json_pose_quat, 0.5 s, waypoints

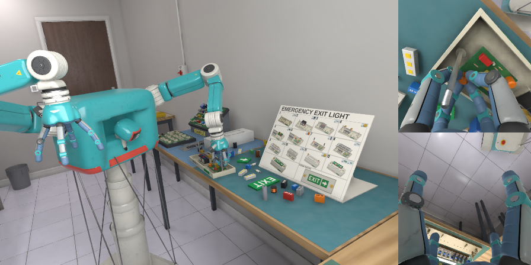R 383 -394 311, 0 1 -100, 64 77 1, 126, tips 0 -73 123, 72 0 123, 0 72 123, -72 0 123. L 439 252 37, 7 8 -99, -60 -80 -10, 8, tips 0 11 122, 13 0 123, 0 -11 122, -9 0 123. Base. Camera 1028 -729 486, -56 79 -25, 82 56 -11
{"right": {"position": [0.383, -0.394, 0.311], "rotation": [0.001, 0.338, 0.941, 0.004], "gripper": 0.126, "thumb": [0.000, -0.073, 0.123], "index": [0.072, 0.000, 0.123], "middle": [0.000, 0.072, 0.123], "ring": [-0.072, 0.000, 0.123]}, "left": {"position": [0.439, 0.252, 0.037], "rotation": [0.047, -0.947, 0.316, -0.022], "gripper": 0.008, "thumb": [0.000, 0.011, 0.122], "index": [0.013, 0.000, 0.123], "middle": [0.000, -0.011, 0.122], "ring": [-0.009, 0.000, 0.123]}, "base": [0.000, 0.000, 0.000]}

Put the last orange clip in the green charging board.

{"right": {"position": [0.383, -0.395, 0.311], "rotation": [0.001, 0.334, 0.943, 0.004]}, "left": {"position": [0.439, 0.252, 0.030], "gripper": 0.000, "thumb": [0.001, 0.002, 0.117], "index": [-0.004, 0.001, 0.113], "middle": [0.002, 0.003, 0.114], "ring": [0.004, 0.001, 0.115]}, "base": [-0.001, 0.000, 0.001]}
